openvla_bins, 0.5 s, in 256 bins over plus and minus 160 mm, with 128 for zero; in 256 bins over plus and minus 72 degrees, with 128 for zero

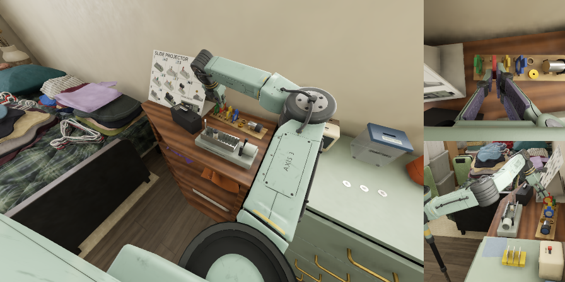R 46 -197 719, 31 29 90, 79 45 -42, 6. Camera 1321, 0 -69 -72

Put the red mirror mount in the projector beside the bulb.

102 149 43 128 124 124 0
